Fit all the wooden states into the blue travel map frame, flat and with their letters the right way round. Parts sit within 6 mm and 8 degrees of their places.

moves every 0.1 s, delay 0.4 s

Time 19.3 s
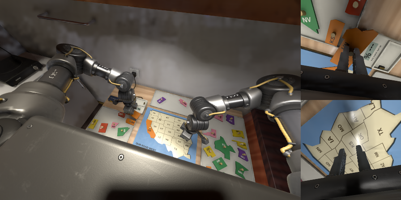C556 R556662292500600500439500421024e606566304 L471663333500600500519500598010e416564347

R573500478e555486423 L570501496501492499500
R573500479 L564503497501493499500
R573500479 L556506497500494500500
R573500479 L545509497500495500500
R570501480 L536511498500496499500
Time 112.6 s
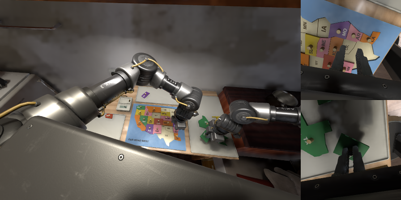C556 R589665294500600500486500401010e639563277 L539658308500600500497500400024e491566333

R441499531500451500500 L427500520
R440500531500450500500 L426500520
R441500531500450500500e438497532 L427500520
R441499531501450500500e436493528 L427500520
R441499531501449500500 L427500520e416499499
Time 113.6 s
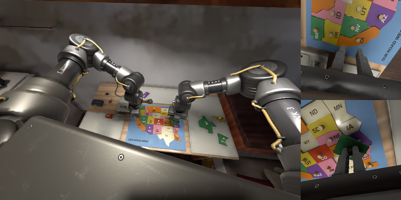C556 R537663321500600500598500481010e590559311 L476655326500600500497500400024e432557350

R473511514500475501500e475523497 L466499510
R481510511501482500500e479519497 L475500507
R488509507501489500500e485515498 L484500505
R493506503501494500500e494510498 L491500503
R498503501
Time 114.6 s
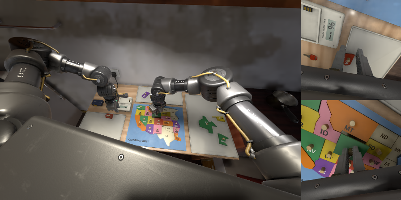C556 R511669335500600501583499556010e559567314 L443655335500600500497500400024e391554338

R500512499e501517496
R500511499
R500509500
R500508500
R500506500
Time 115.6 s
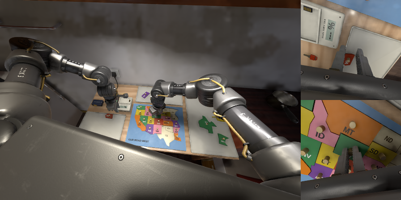C556 R511675334500600501583499556010e558573312 L443656335500600500497500400024e391554338

hold
hold
hold
hold
R500500499
R500496499
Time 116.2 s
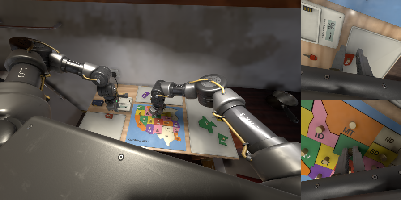C556 R511676334500600500583500556013e558574312 L443656335500600500497500400024e391554338

R500489499
R502481500
R506475500
R514475500
R524479499
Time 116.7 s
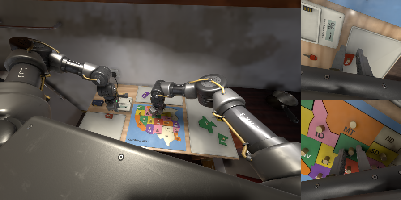C556 R511675334500600500583500556024e558574312 L443655335500600500497500400024e391554338

R537485498
R549490497
R560496497500501500500
R569499496
R574500496500501500500
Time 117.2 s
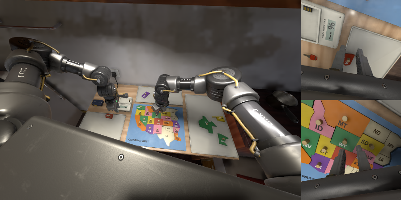C556 R517665334500600500583500556024e565567314 L443656335500600500497500400024e391554338

R575500496500501500500
R575500496
R576500496
R576499496499501500500
R574500496e547489471
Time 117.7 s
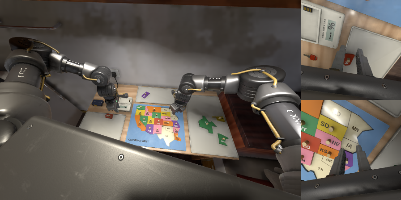C556 R547663333500600501583500555024e592563310 L443655335500600500497500400024e391554338

R575500496500501500500e544489469
R576500495500501500500e540491469
R574500496e535493469
R572502496500501500500e528495474
R565504497e521498479
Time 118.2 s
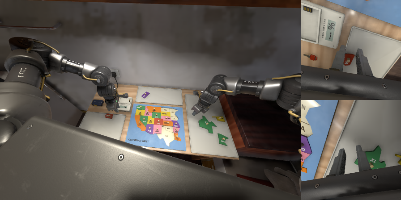C556 R579663331500600500584500554024e618559298 L443655335500600500497500400024e391554338

R557507497500501499500
R547510497
R537513498
R526512499
R516510499
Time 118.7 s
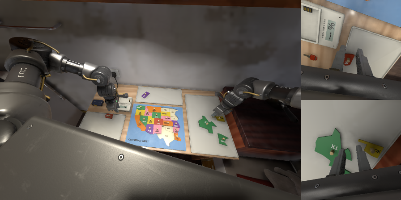C556 R616664329500600500585500553024e633556285 L443655335500600500497500400024e391554338

R508506500
hold
hold
hold
R500500500
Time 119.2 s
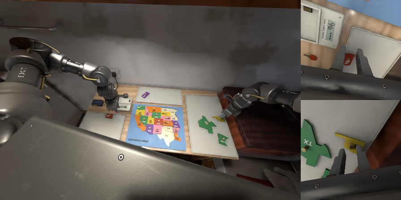C556 R631669329500600500585500552024e636559281 L443656335500600500497500400024e391554338

hold
R500503500
R499508499
R499513499
R499515500
R500514500
R500511499
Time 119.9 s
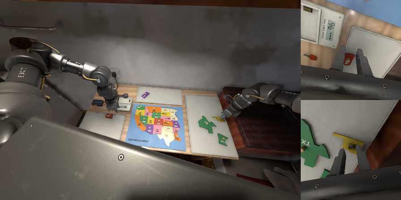C556 R631670329500600500585500552024e636560281 L443656335500600500497500400024e391554338

R501506500500501500476
R500503500
hold
hold
hold
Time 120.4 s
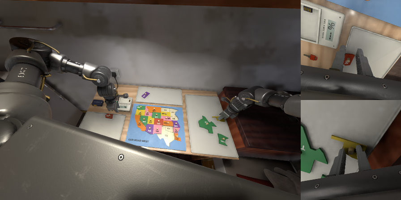C556 R631676328500600500585500552024e634565282 L443656335500600500497500400024e391554338

hold
R500496500 L499500500
R500488500 L497501499
R498479500 L492503499500499500500
R495472499 L485505498
R487472497 L477508497501498500500
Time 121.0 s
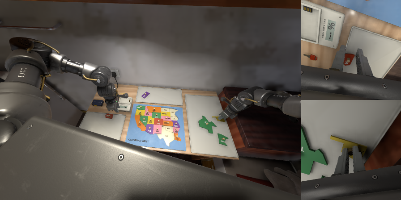C556 R631677328500600500586500552010e634565283 L443656335500600500497500400024e391554338

R478476496 L470513496501498500500
R465484493500501501500 L467517496500498500500
R455490491 L467521496500498500500
R444496489500502500500 L471521497500498500500
R436498488e486501516 L477520497
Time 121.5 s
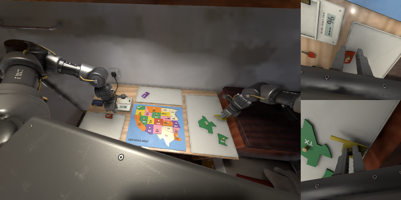C556 R629668328500600500586500552010e636559281 L437657335500600500499500400024e386555335

R431500487500502500500e480502522 L484516499500499500500
R429500486e475507525 L490512499
R430501486499502501500e471508527 L495508499
R429500486499502501500e467510528
R430500487500502500500e459511531
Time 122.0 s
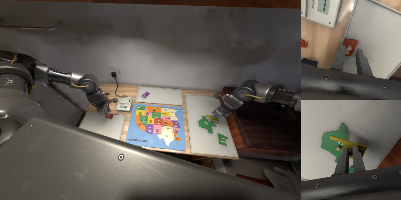C556 R607663324501600500587499550010e635557283 L424667333500600500502500400024e375560326

R429500487500502500500e454512531
R430501486500502500500
R433502487500502500500
R439504488
R447507489500501500500
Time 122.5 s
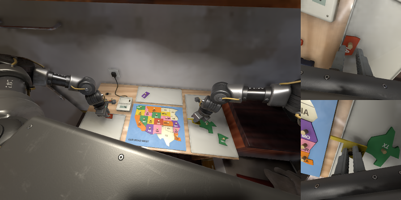C556 R574663317500600500588500547010e620560296 L421670333500600500502500400024e374561325

R457509491500501501500
R466511493500501501500
R475511496500501500500
R485509497
R493506498
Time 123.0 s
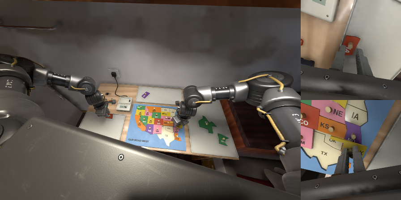C556 R543664311500600500589500545010e597566308 L421670333500600500502500400024e374561325

hold
hold
R500500500
hold
hold
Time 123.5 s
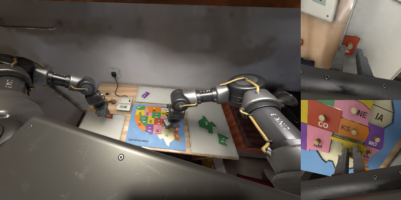C556 R532669309500600500590500544010e586572310 L421670333500600500502500400024e374561325

R500504500 L500504500
R501509500 L501508501
R501512500 L501511501
R501511500 L501511500
R500509500 L500510500e500509498
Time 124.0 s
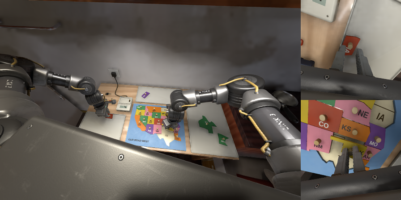C556 R532669309500600500590500544010e586572310 L421670333500600500502500400024e374561325

R500507500 L500509500e499510497
R500506500 L500508500
R500505500 L500506500
hold
L500501500
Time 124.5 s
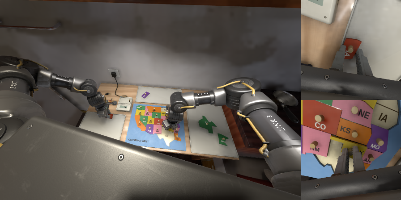C556 R532674309500600500590500544010e585575309 L421674333500600500502500400024e375564325

R500500500
hold
hold
R500501500500500500514 L500500499500500500476
hold
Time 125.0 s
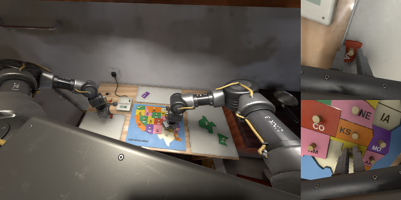C556 R532675309500600500590500544010e585577309 L421677333500600500502500400024e375566325

hold
hold
hold
hold
R501495500 L500495500
R501488500 L500487500
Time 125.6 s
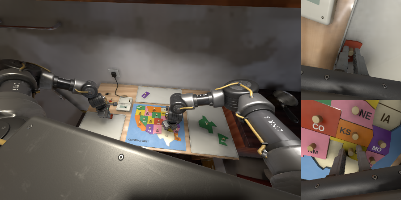C556 R532676309500600500590500544024e585577309 L421677333500600500502500400011e375566325

R501480500e502484504 L502479500500498500500
R502476500500499500500e504479505 L505473500500496500500
R507475501500498500500 L513473500500491500500
R513479501500497500500 L522477500500484500500
R520485502500495500500 L534484499500475500500
R526492502500493500500 L545490498500467500500
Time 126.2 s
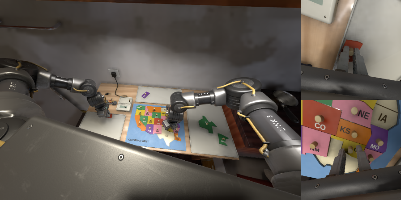C556 R532672309500600500590500544024e586574309 L421673333500600500503500400010e374564324

R532496504500492500500 L555495498500460500500e549506534
R537499504499491500500 L563498498500454500500
R540499505499490500500 L568499498500450500500
R540500504500490500500 L569500498500448500500
R540500504500489500500 L570500497500447500500
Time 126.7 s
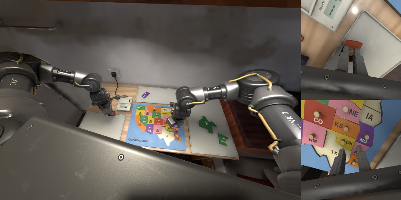C556 R539663310500600500587500550024e593566310 L433663333500600500533500406010e381562330

R540500504500489500500 L569500497500447500500e571510518
R540500504500489500500 L570499497500447500500e571508513
R540500504500490500500 L568500498500448500500e571500509
R540500504500490500500 L569500497500448499500e570499504
R540499504500490500500 L568500498501448500500e570498499
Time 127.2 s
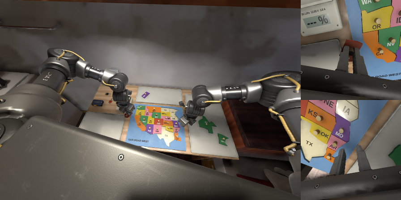C556 R556663312500600500578500563024e608563303 L464663332500600500591500458010e411567345

R539499504500490500500 L568499497500448500500e567498494
R540499505500490500500 L568499498500448500500e565501489
R539501504500490500500 L567500498500449499500e563501485
R538502504500490500500 L565502497501450499500e559501482
R534505504500491500500 L560503498501454499500
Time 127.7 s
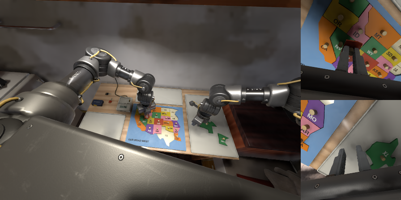C556 R576663314500600500566500576024e622559295 L497663331500600500591500541010e445568349

R531507504500492500500 L552506498500460500500
R525510503500493500500e510508488 L542509499500467500500
R519512502500495500500e508512489 L533511499500474500500
R513513501500497500500 L523511499501482499500
R508510501501498500500 L515509499501489499500
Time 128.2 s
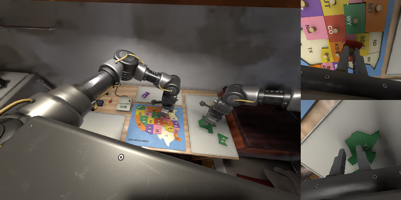C556 R594664316500600500552500585024e632556286 L528664330500600500532500595010e474569341

R504507500 L507506500501494499500
hold
hold
hold
hold
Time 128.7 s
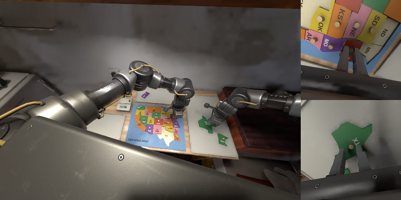C556 R603669317500600500545500589024e635561282 L543669329500600500493500600010e488575333

hold
hold
hold
R499500501
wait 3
R500503499 L500505500500499500500
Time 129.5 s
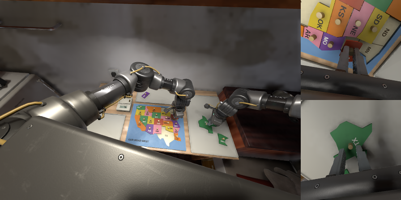C556 R603670317500600500545500589024e635561282 L544669329500600501491499600010e488575332

R499507499 L501510499
R499510499 L501513499
R499511499 L500511500
R500511499 L499509501
R500510500 L499508500
R500508500 L500506499
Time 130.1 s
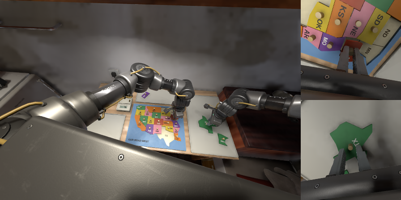C556 R603671317500600500545500589024e635562282 L544671329500600500490500599010e489577331

R500506500 L500505499
L500503500
hold
L500500500
hold
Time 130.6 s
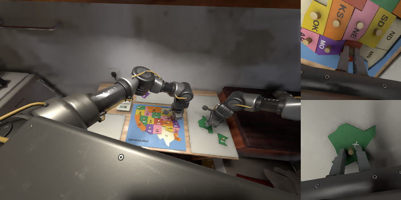C556 R603676317500600500545500589024e634565283 L544675329500600500490500599010e489579330

hold
R500500500500500500476 L500500500500500500514
hold
hold
hold
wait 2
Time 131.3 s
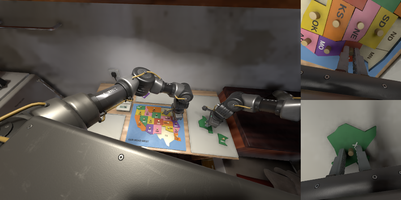C556 R603677317500600500545500589024e633566283 L544676329500600501490499599010e489580330

R500495500 L500496500
R500488500 L500488500
R499479500500501500500 L499480501
R496473498500503500500 L497474502
R492472497499509500500 L494475505
R486476496499516500500 L490478509
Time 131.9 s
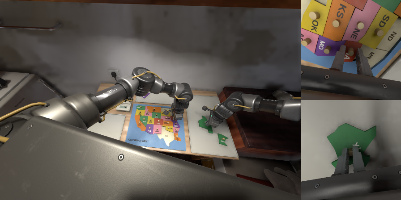C556 R603677317500600500545500589010e633566283 L544676329500600500490500599024e489580330

R479484495500524500500 L485485515
R472491493500531499500 L480491521
R466496491500538500500 L475496525
R461498490500545500500e485509515 L472499528e475493515
R459500489500549500500 L469500530
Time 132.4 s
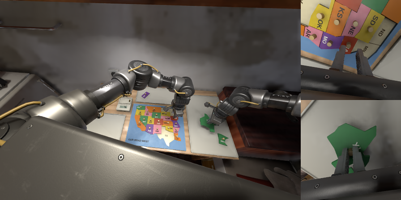C556 R600665317500600500554500584010e635559282 L542666331501600501490499599024e486574334

R457500488500550500500 L469500531
R457500488499550500500 L469500531
R457500489500550500500 L469500532
R457500489500550500500e471513520 L469500532
R457500488500550500500e467503524 L469500531
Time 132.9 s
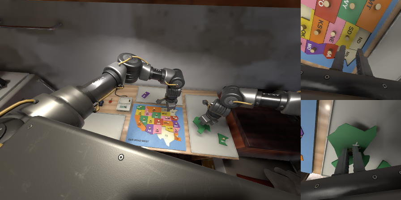C556 R584663312500600501594500535010e630562287 L531663343500600501490499599024e475570341

R457500488500551500500e463501525 L469499531
R457500488500551500500e463500524 L468500531
R457500488500551500500e460500523 L468500532
R458500489500550500500e459503520 L470500531
R459500489500549500500e457500519 L470500531
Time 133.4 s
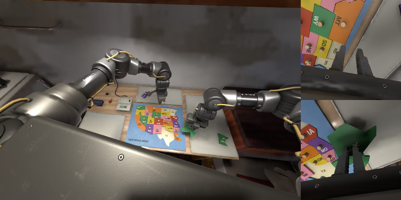C556 R564663307500600500590500456010e618568296 L516663357500600500490500599024e462568346

R460501489500548500500e457500517 L470501530
R463504490500544500500e460505513 L473504527
R468507491500539500500e466510508 L477507524
R473509493500532500500e469505507 L481511519
R480510494500525500500e474503505 L486513515
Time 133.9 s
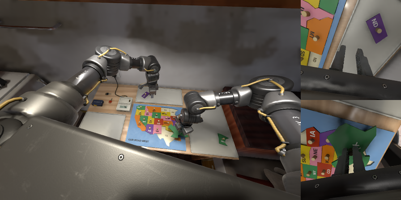C556 R544663301500600500529500404010e599569306 L501663372500600500490500599024e452566348

R486510496500518500500e482506502 L490513510
R491509497500511500500e491508500 L493510506
R495506499500506500500 L497506503
hold
R500500499
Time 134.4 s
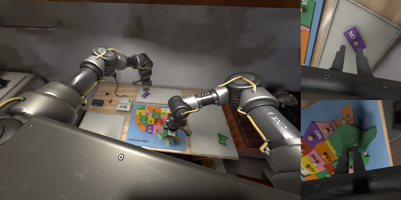C556 R529666297500600500470500405010e582571311 L491667383501600500490500599024e449568348

L500500500
hold
R500501500
R500505499 L501504500
R500509499 L502507501
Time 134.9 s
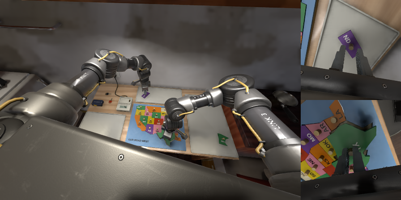C556 R527669296500600500460500408010e579573311 L489670385500600500490500599024e450570348

R501511499 L502510501
R501511500 L500511501
R500510500 L499511499
R500508500 L500510499
R500506500 L500507500
R500505500 L500506500
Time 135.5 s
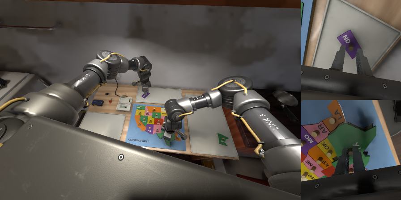C556 R527671296500600499460500408010e580575311 L489671385501600500490500599024e452572347

L500503500
hold
R500500499
hold
hold
